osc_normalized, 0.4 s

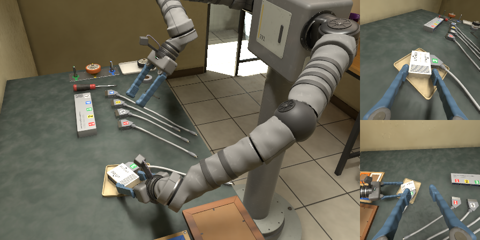R 626 77 237, 68 18 -71, 25 -97 -2, 54. L 694 240 34, 32 -78 -54, -93 -38 -1, 64. Camera 780 941 776, -27 -76 -59, -95 33 1

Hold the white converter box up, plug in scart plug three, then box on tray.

[0.000, 0.000, 0.000, 0.000, 0.000, 0.000, 0.14, 0.000, -0.003, -0.010, 0.000, 0.000, 0.000, -0.28]
